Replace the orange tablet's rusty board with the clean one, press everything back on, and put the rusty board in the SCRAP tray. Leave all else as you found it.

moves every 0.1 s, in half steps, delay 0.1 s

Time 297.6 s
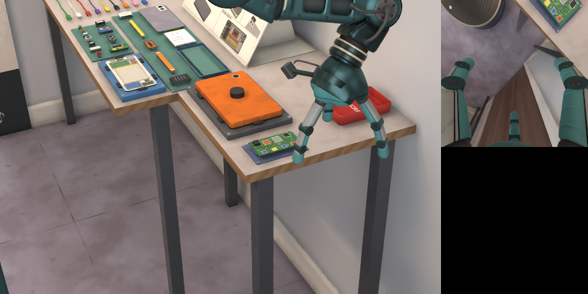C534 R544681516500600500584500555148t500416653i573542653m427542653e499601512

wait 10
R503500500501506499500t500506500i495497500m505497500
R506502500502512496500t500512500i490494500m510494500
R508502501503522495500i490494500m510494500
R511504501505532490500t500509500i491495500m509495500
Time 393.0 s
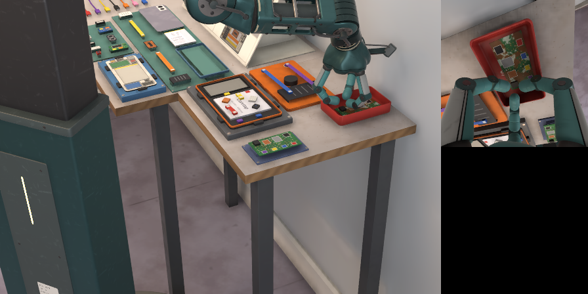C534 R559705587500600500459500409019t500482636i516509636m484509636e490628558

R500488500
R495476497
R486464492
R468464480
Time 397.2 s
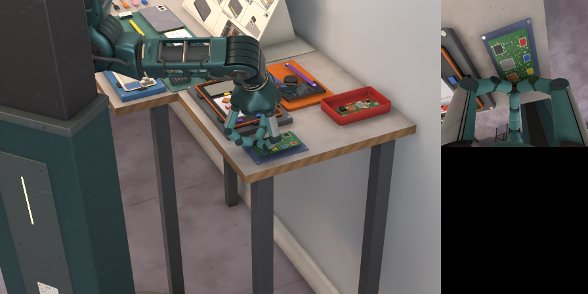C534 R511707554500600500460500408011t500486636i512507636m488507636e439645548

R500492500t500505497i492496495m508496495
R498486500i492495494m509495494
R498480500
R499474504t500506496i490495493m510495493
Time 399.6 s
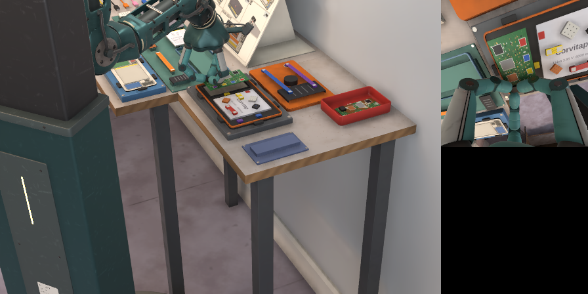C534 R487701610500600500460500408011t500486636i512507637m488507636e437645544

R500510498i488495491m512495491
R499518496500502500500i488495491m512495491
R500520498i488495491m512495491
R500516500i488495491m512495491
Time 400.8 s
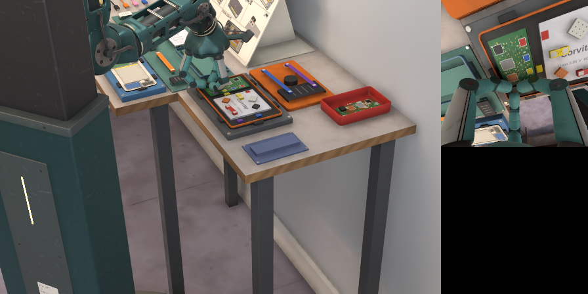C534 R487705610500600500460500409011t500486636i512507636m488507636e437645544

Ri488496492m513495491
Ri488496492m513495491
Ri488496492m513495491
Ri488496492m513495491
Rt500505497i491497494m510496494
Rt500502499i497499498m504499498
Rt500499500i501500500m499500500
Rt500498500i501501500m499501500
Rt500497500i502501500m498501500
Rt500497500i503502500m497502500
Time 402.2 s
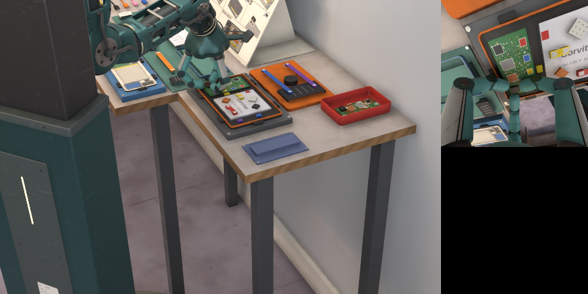C534 R487706610500600500460500409023t500480636i517510636m483510636e437645544

Ri503502501
R500492500
R500482498500498500500
R500472498500492500500t500501500i499499500m501500500
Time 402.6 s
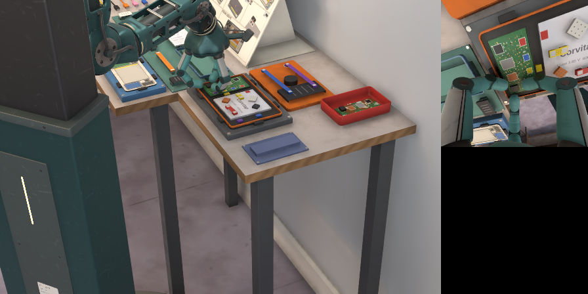C534 R487704610500600500460500408027t500479637i520511637m482511637e437645544

R501466496500482500500i498499500
R506460487500474500500
R511462471500470500500
R516476456500468500500
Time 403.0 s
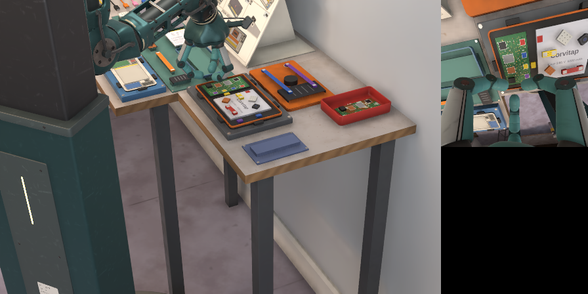C534 R487697608500600500473500404025t500480637i518511637m482510637e436645544

R518492446500466500500
R519498441500464502500
R520500443500466500500
R516500456500472500500
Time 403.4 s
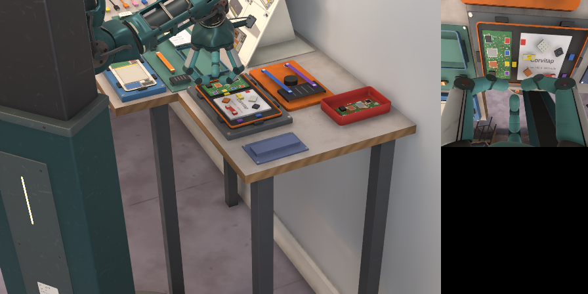C534 R491695597500600501498501400024t500480637i518510637m483510637e435645545

R510502469498480500500
R507500484
hold
R500500500500500500500
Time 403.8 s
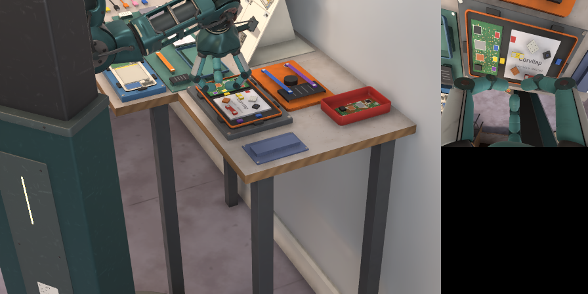C534 R493695591500600500510500400024t500480637i518510637m483510637e435645546

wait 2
R507512507
R514526511498498500500
R514540511
R509548506500498500500
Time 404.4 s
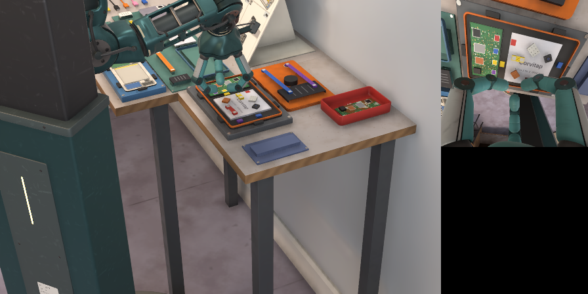C534 R494698592500600500510500401024t500480637i518510637m483510637e437645547

R503540504
R500526500
hold
hold
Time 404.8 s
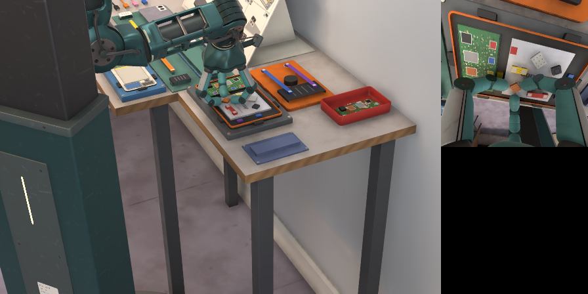C534 R496705593500600500511500401024t500480636i518510636m483510636e438645547

hold
Rt500504500i496498500m504498500
hold
Rt500504500i496498500m504498500
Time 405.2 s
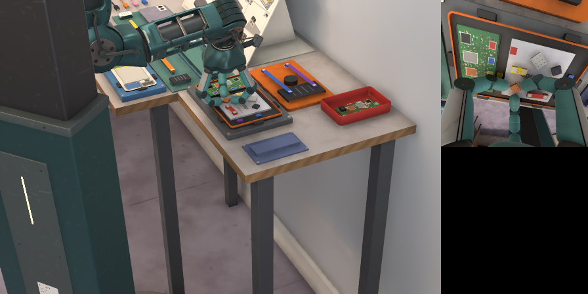C534 R496705593500600500511500401023t500481636i517510636m483510636e438645547

R498504500t500503500i496498500m504498500
Rt500499501i496498501m500500501
Rt500499500i500500501m501500500
Rt500502498i497498497m504498497
hold
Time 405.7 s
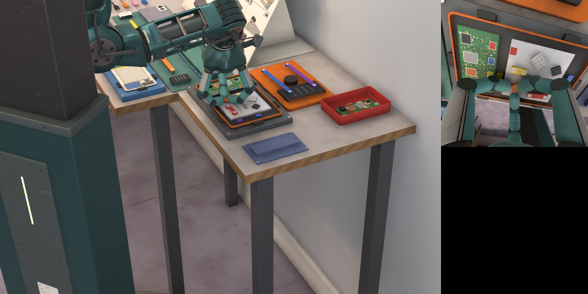C534 R496705593500600500511500401015t500483636i513507636m486508636e438645547

Rt500503499
R498498498
R500496498i497498499
R500494500
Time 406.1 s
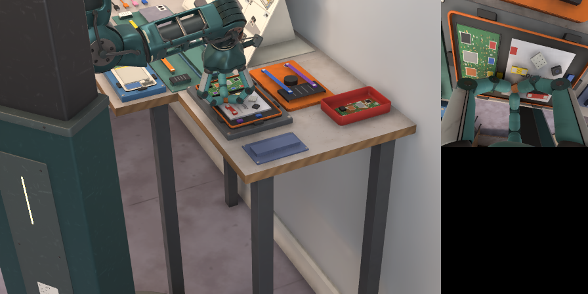C534 R496705593500600500511500401014t500484636i513507635m487507635e438645547

R500492500500498500500t500503498i496498498m504497498
R500488500500496500500i495497497m505497498
R499486504500490500500t500504497m506496497
R498484509500484500500i494496496m506496496
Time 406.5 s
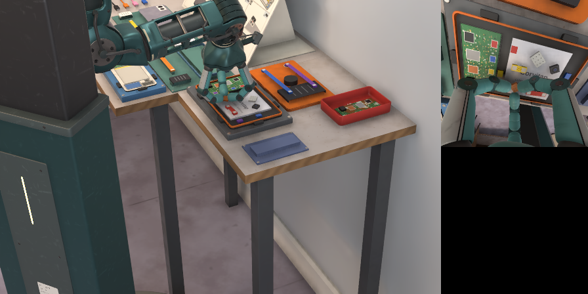C534 R496703593500600500513500401013t500485636i513507636m487507636e438645547

R497486515500476500500t500505497m507496495
R494492523500468500500i493495495m507495495
R493498530500464500500t500506496i492495494m508495494
R492500532500464500500
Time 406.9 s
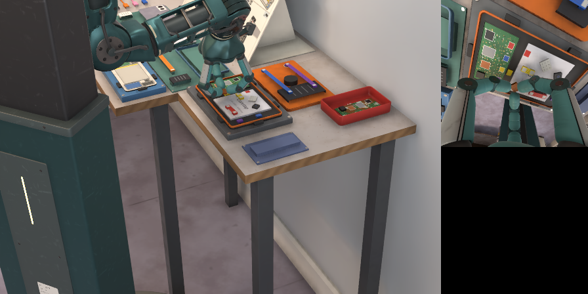C534 R495701597500600500532500405013t500485636i513507636m487507636e441645549

R492500532500464500500
R492500532500462502500
R492500532500462502500
R492498532500464500500
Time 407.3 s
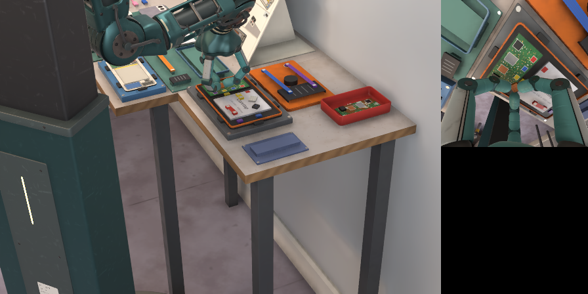C534 R493701604500600500557500418013t500485636i513507636m487507636e447645553

R492500530500464500500
R493504528500466500500
R496508521500472500500
R498510513500480500500
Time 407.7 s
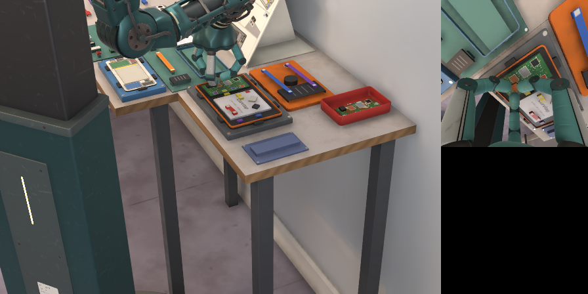C534 R491702610500600500576500435013t500485636i513507636m487507636e452644558

R499512506500488500500
R498516500
R500514500
hold
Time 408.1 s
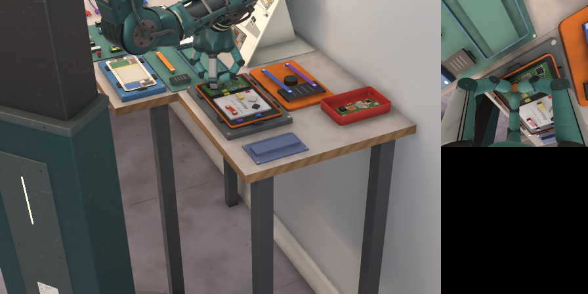C534 R491705611500600499580499441013t500485636i513507636m487507636e454643560

hold
Rt500505497i494496496m506496496
Rt500502499i498499499m502498499
Rt500499500i501500500m499500500
Rt500498500i501501500m499501500
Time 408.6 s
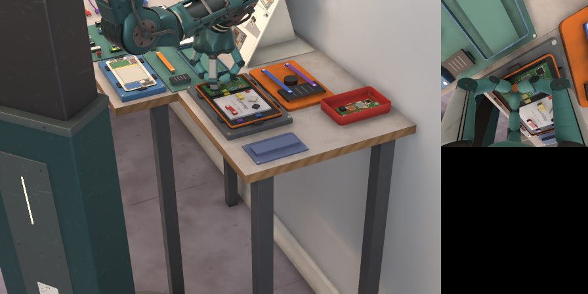C534 R491705611500600500580499441013t500485636i513507636m487507636e454643560

Rt500497500i502501500m498501500
Rt500497500i503502500m497502500
Rt500495500i505503500m495503500
hold
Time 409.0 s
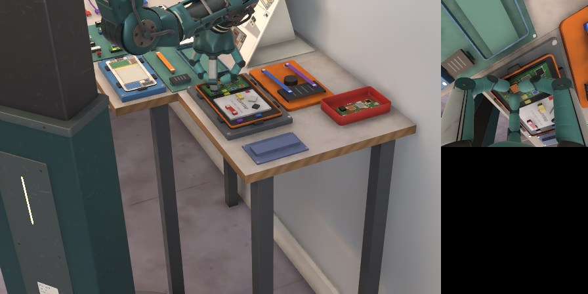C534 R491705611500600499580499440019t500482636i515509636m485509636e454643560

Ri503502501m497502501
Rt500499501
hold
R500496500
R500492500
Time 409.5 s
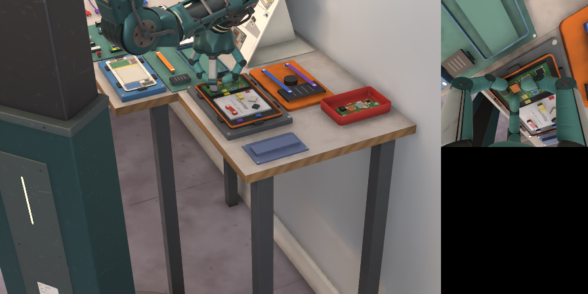C534 R491705611500600499580499440027t500478637i519511636m482511636e454643560

R500488500
R500488500
R500484500500504500500
R500480498500508502500
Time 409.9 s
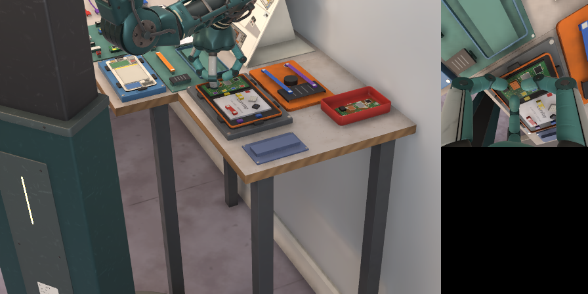C534 R491703611500600500580499440027t500478637i519511636m482511636e454643559

R503470495500518500500
R510464488500526500500
R520472476500532500500
R528484466500534500500
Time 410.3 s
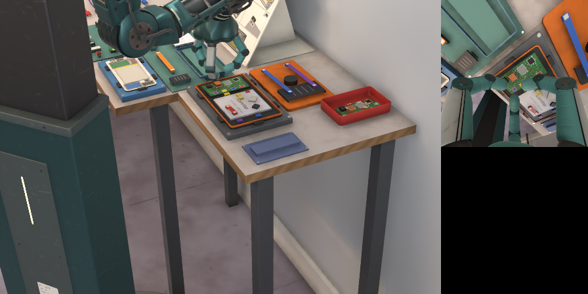C534 R493696610500600500571500429027t500478637i519511636m482511636e453643558

R531494461500534500500
R533498461500534500500
R535500461500534500500
R535500459500534498500
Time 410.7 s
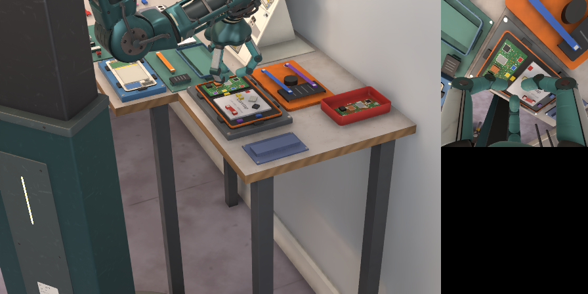C534 R499695601499600500550500414027t500478637i519511636m482511636e451644555

R533500459500534498500
R531500461500532500500
R525500471498524500500
R517502481498516500500
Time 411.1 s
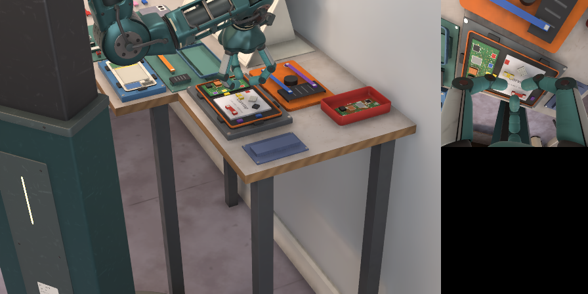C534 R506695593499600501529501404027t500478637i519511636m482511636e450644552

R508500490500508498500
hold
R500500500
hold
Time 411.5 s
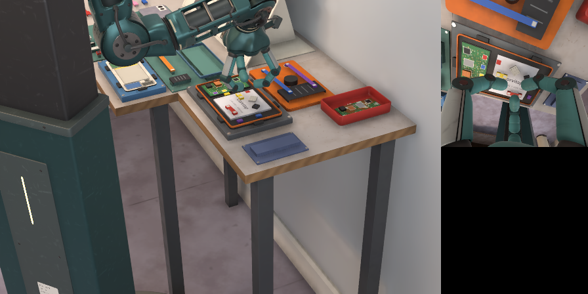C534 R508695591500600500524500403027t500478637i519511636m482511636e450644552

R502502502
R508512509
R513524514
R511538514
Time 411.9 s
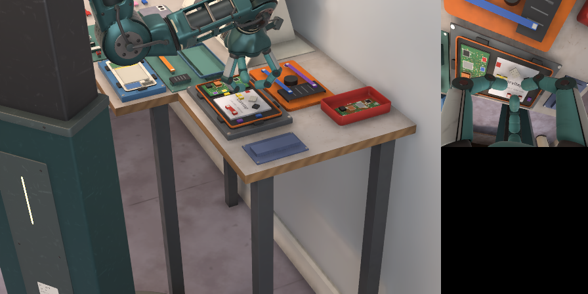C534 R509697592500600500524500403027t500478637i519511636m482511636e451644552

R506548509
R503542504500500500500
R500526500
hold
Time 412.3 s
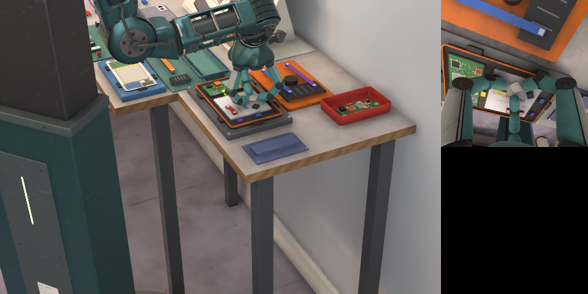C534 R510705594500600500524500403027t500478637i519511636m482511636e453644553

hold
Rt500503500i498499500m502499500
Rt500505500i496498500m504498500
hold
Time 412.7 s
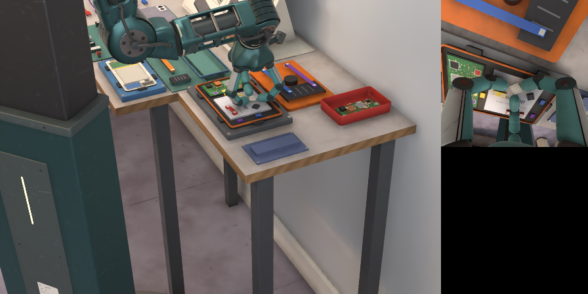C534 R510705594500600500524500403024t500480636i518510636m482510636e453644553

Rt500504501i496498501m504498501
Rt500498501i499499501m500500501
Rt500501499i497498498m503498498
Rt500501498i496498497m504498497
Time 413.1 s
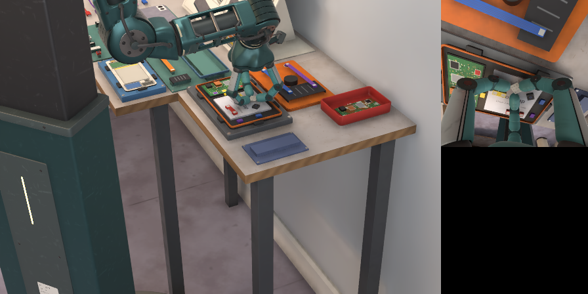C534 R510705594500600500524500403019t500482637i515509637m485509637e453644553

R498502500t500504498i496497497m505497497
R498498500t500503499m504498498
R498496500
R500494498
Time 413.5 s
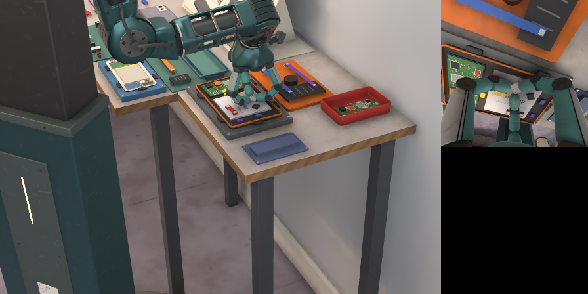C534 R510705594500600500524500403017t500483636i515508636m486508636e453644553

R500488500500498500500t500503498i495497497m504497497
R498484502500494500500t500504498m505497497
R494484509500486500500t500504497i494496496m506496496
R487486519500480500500
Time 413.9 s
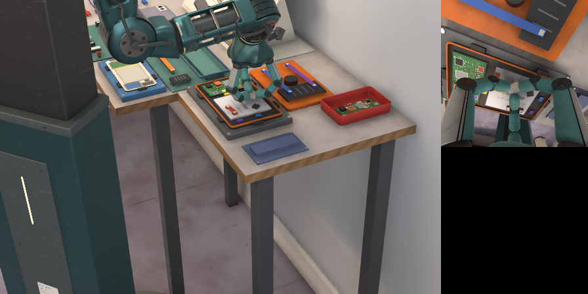C534 R510703594500600500527500404017t500483636i515508636m486508636e453644553

R479490530500472500500t500505497i493495496m507496496
R475496537500466500500t500506496i492495495m508495495
R473500540500462502500
R473500540500462502500i491495494m509495494
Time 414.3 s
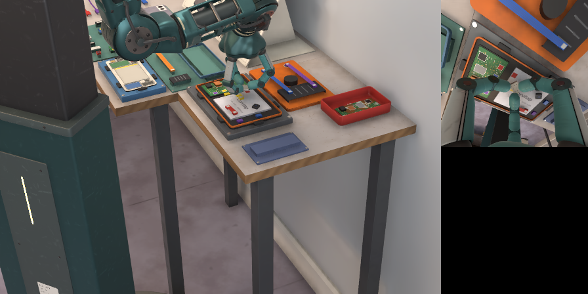C534 R505701601500600500547500412017t500483636i514508636m486508636e454644555

R473500540500462500500
R473500540500464500500
R475500537500466500500
R476504533500468500500
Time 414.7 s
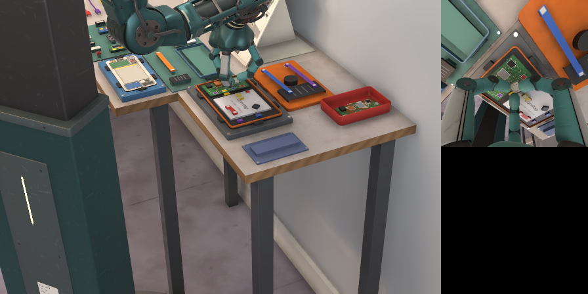C534 R500701609500600500569500428017t500483636i514508636m486508636e457643559

R482508524500474500500
R490512514500482502500
R497516507
R500516502
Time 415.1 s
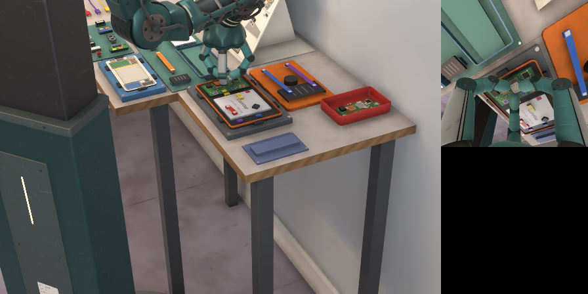C534 R496703614500600499580500440017t500483636i514508636m486508636e458642563

R500510500500500500500
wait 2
R500502500500500500500t500503498i495497497m504497497
Rt500500501i499500500m501500500
Rt500499500i501500500m499500500
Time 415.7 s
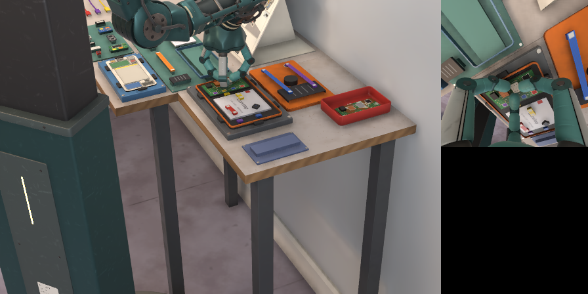C534 R496705614500600500580500440017t500483636i514508636m486508636e459642563

Rt500498500i502501500m498501500
Rt500497500i503502500m497502500
R500502498t500496500i503502500m497502500
Rm497502500
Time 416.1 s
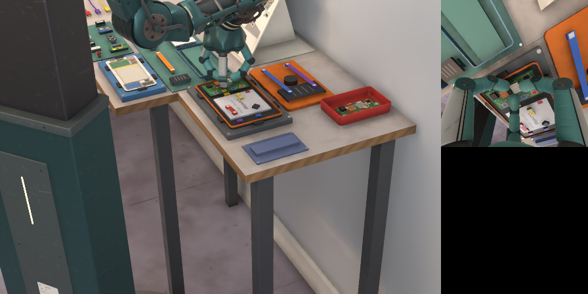C534 R496705614500600500580500440020t500481636i516509636m484509636e459642563

Rt500498500i502501500
hold
hold
R500496502
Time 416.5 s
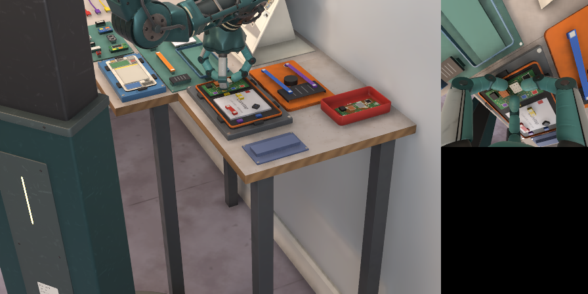C534 R496705614500600500580500440026t500478636i518511636m481511636e459642563

R500492502
R500486500
R500484500
R500488500
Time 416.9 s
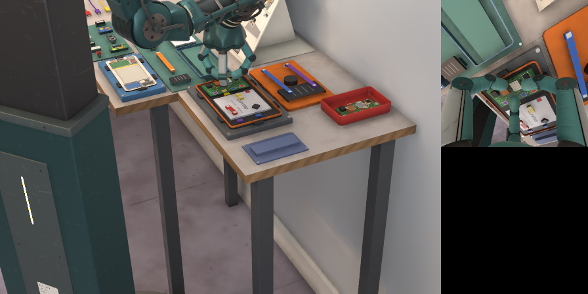C534 R496703614500600500580500440027t500478636i519511636m481511636e459642563

hold
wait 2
Rt500505500i496498500m504498500
hold
Rt500505500
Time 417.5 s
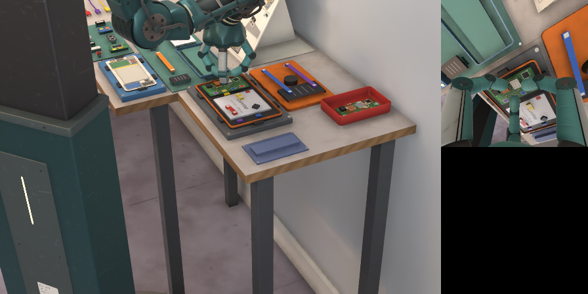C534 R496702614500600500580500440025t500479636i518511636m482511636e459642563

Rt500504500i496498500m504498500
Ri496498500m504498500
Rt500503500i496498500
Rt500504500i496498500m504498500
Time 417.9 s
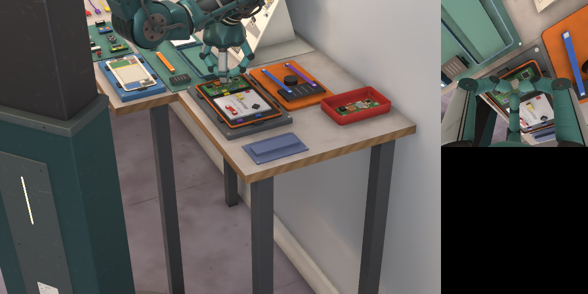C534 R496702614500600500580500440014t500485636i514508636m486508636e459642563

Rt500504500i496498500m504498500
Rt500504500i496498500m504498500
Rt500504500i496498500m504498500
Rt500504500i496498500m504498500
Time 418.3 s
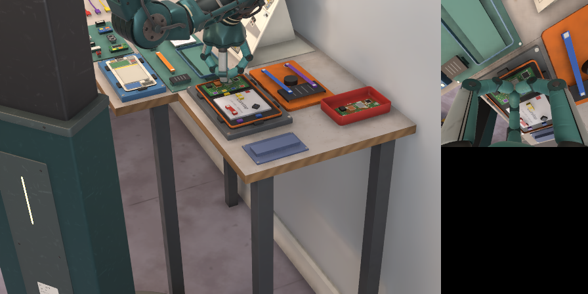C534 R496702614500600500580500440005t500490636i509505636m491505636e459642563

Rt500504500i496498500m504498500
R500502500t500501499i499499499m501499499
R504508501t500503498i496498497m504498497
R505512503
